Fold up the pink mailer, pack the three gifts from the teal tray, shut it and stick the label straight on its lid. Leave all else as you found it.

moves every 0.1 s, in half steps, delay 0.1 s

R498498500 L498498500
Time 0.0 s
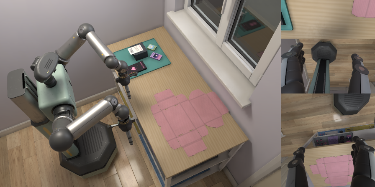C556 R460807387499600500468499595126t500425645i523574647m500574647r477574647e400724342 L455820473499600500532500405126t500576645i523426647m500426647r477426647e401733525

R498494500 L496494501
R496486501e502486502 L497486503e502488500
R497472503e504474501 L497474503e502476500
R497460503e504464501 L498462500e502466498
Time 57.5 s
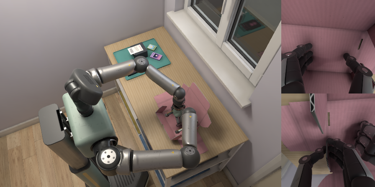C556 R560851403521597511458499591000t500490644i523505646m500506646r477507647e537753328 L540857432500600499460500592085t500552645i523449647m500450647r477449646e484753469

hold
hold
R496512495 Lr500501500
R494514495
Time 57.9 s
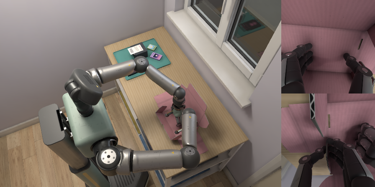C556 R560852403521597511458499591000t500490644i523505646m500506646r477507647e537753328 L540857432500600499460500592085t500552645i523449647m500450646r477449646e484753469

R494514495 Lt500498500
R495514494 L493516502503498500500
R496512495 L486480502505498494500m500499501
L479438501506498489500
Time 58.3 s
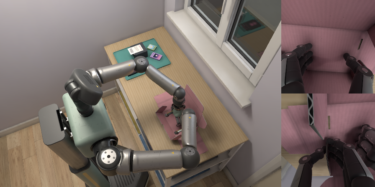C556 R559854403521597511458499591000t500490644i523505646m500507646r477507647e537754328 L539857432500600500460500592084t500551645i523449647m500449647r477449646e483752471

L477410507497492490500t500501500i500501500
L469410517485484496500i500498499
L466424532471472505500m500501499e446472580
L463436545459462511500e429492592
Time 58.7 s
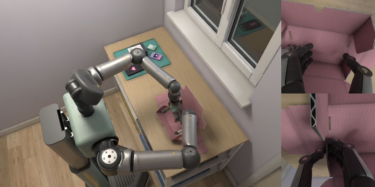C556 R559854402521597510458499591000t500491644i523505646m500507646r477507647e537754328 L534840434506600494452508587085t500551645i523451647m500449647r477449646e475744486

R497506498499500502500r500490496 L460452558452458516500i500499500
L460472565449458516500
L462490572448456518500
L463502577448456518500
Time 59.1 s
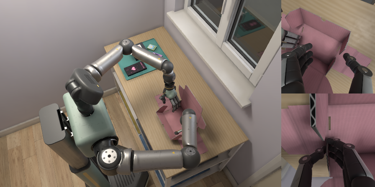C556 R559854403521597510458499591000t500491644i523505646m500507646r477507647e537754328 L527831445502594465429526565084t500552645i523450646m500450646r477449646e460747501

L466508580449458516500
L466512580449456516500
L473520568451456515500
L482534552451456515500
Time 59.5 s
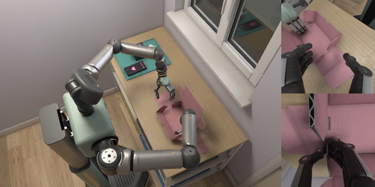C556 R559854403521597510458500591000t500491644i523505646m500507646r477506647e537754328 L518832464510572431408533520084t500552645i523449646m500450646r477449646e436760514

L501552531449456516500
L516568512449458516500
L523580500449456516500
L522578497453458515500
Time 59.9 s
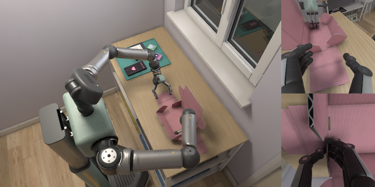C556 R559854403521597510458500591000t500491644i523505646m500507646r477506647e537754328 L519842469526548416404523483084t500552645i523449646m500450646r477449646e431772513

L514546495471474508500
L504514495
hold
hold
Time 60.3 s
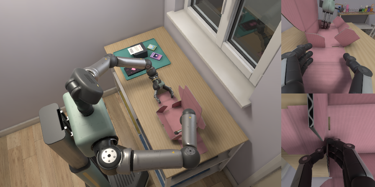C556 R559854403521597510458500591000t500491644i523505646m500507646r477506647e537754328 L522853470541530414409510460084t500552645i523449646m500450646r477449646e429785508

hold
L500500497
Lt500503500i500497500m500497500r500497500
Lt500517498i500484499m500483499r500484499
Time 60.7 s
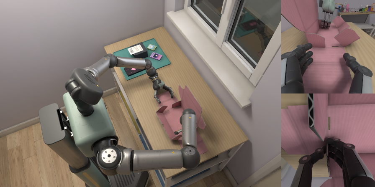C556 R559854403521597510458500591000t500491644i523505646m500507646r477506647e537754328 L522853469541531414409510460084t500552645i523449646m500450646r477449646e429785508

Lt500532493i500470494m500467494r500466493
Lt500543484i500458486m500456485r500460487
Lt500538481i500462483m500466485r500464483
Lm500480488r500478487
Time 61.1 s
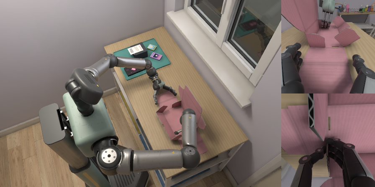C556 R559854403521597510458500591000t500491644i523505646m500507646r477506647e537754328 L522853469541531414409510460126t500589635i523409636m500408636r477409636e429785508

Li500489492m500490492r500488492
hold
Lm500497498
Rt500510496m500495498 L507504475498494499500
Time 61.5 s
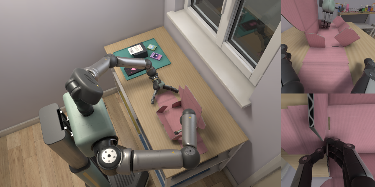C556 R559854403521597510458500591000t500491644i523505646m500507646r477506647e537754328 L522853469541531414409510461126t500601626i523399629m500401631r477398629e429785508

L518516438495482496500e459542488
L523518422495478496500e459550484
L523510432
L522508446
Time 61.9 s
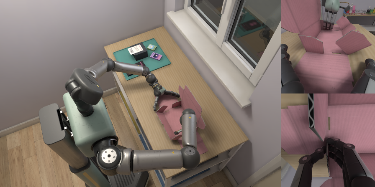C556 R559854403521597510458500591000t500490644i523505646m500507646r477506647e537754328 L527856457550528418414511451126t500602625i523399629m500398629r477397628e423792506

L520506457501500498500
L517502468501504498500
L515500474502512501500
L512498484500512503500t500496504i500503502m500504503r500504503
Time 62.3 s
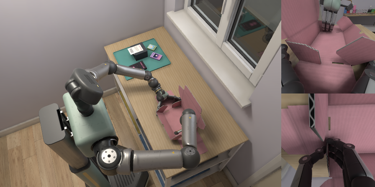C556 R559854403521597510458500591000t500490644i523505646m500507646r477506647e537754328 L531857449548528417413511453126t500603625i523399629m500398629r477397628e426796502

L506494492499508504500t500497502i500501501m500501501r500501501
L498492496499504507500t500496503i500502501m500502501r500502501
L500490500498502506500i500502502r500501501
L500490503498502506500t500497503i500504503m500502502r500503502
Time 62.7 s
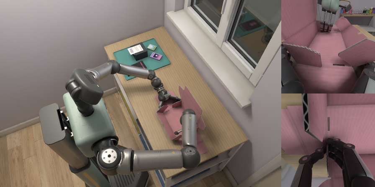C556 R559854403521597510458500591000t500490644i523505647m500506646r477505646e537754328 L532856448543529414410508457126t500600627i523400630m500400630r477400630e432794502

Rr500493497 L500492503498502506500t500496503i500504503m500502502r500503502
L501492506498502506500t500496503i500504503m500503502r500503502
L501492506t500496503i500504503m500503502r500503502
L499492507499500504500t500496503i500504503m500503502
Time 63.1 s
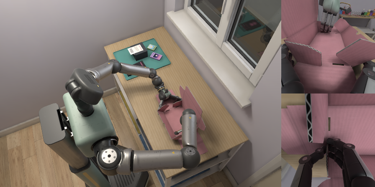C556 R559854402521597510458500591000t500490644i523505647m500506646r477505646e537754328 L533855449541529413409503458126t500597630i523403632m500403633r477403632e434793502

L499492507499500504500t500496503i500504502m500503501r500503502
L501496506t500495503i500504502m500503502r500504502
L500502500501500498500t500495503i500504502m500503502r500505503
L498504499t500494504i500504502m500503502r500505503
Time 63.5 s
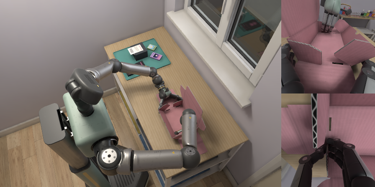C556 R559854403521597510458500591000t500490644i523506647m500506646r477505646e537754328 L533854450540529413409502458126t500594632i523406634m500406634r477406634e435792502

Li500505503m500503502
Lt500494504i500505503m500504502r500504503
Lt500494504i500506503m500504502r500505503
Lt500492505i500508504m500507503r500507503
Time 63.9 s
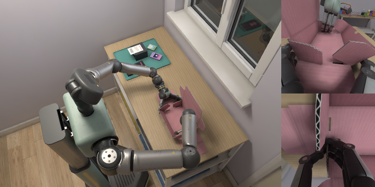C556 R559854403521597510458500591000t500490644i523506647m500506646r477505646e537754328 L533855451541529413409503458126t500591633i523408635m500409636r477408636e435792502

Lt500490506i500509504m500508504r500508504
L498498496t500490506i500508504m500509504
L499498494m500508504r500505503
Lt500491506i500507504m500509505r500505503
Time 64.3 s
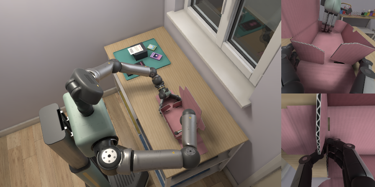C556 R559854402521597510458500591000t500490644i523506647m500506646r477505646e537754328 L533855451541529414409503458126t500588636i523412637m500414638r477413638e435792502

Lt500490506i500507504m500510505r500506503
Lt500489506i500508505m500511506r500506503
Rt500511495i500493497r500495498 L499498494501500498500t500488506i500509505m500513506r500507503
Lt500487506i500509505m500515506r500507503
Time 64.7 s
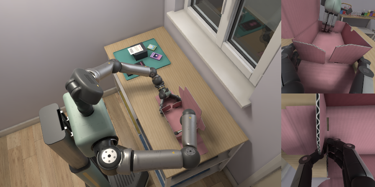C556 R559854402521597510458500591000t500490644i523506647m500506646r477504646e537754328 L533855451541529414409502458126t500586638i523415639m500416640r477416640e435792502

Li500509505m500515506r500507504
Lm500515506r500506503
Li500508504m500515506
Lt500489505m500516506r500505502
